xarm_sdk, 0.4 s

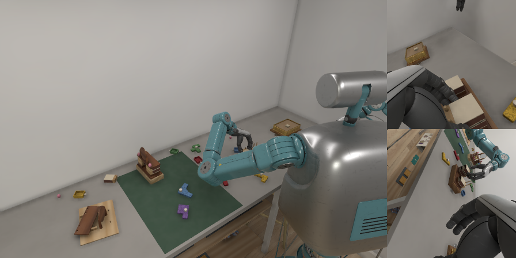R 428 -275 157, 42 1 -91, -2 100 0, 49, tips 15 15 124, 21 79 125, 4 79 125. L 434 211 91, -33 -16 -93, -45 89 1, 35, tips 15 -20 125, 21 -69 125, 4 -70 125. Base. Camera -548 667 844, 84 -16 -51, -18 -98 1
right.set_servo_cartesian([427.6, -275.5, 157.4, 179.8, 24.7, -178.9])
right.set_gripper_position(435)
right.move_thumb(15.1, 14.8, 124.1)
right.move_index(20.8, 79.0, 125.5)
right.move_middle(4.0, 78.9, 125.3)
left.set_servo_cartesian([433.8, 211.0, 91.4, 179.7, -21.4, -153.2])
left.set_gripper_position(309)
left.move_thumb(14.8, -19.8, 124.6)
left.move_index(21.2, -69.2, 125.3)
left.move_middle(4.4, -70.1, 125.2)
base.move(0.0, 0.0, 0.0)

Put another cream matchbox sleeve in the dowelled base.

right.set_gripper_position(438)
right.move_thumb(15.2, 14.1, 124.1)
right.move_index(20.8, 79.6, 125.5)
right.move_middle(4.1, 78.4, 125.2)
left.set_servo_cartesian([434.1, 211.1, 86.9, 179.7, -21.3, -153.2])
left.set_gripper_position(173)
left.move_thumb(15.8, -26.2, 123.6)
left.move_index(21.0, -64.4, 124.6)
left.move_middle(4.5, -68.1, 124.7)
base.move(0.0, 0.2, 0.0)
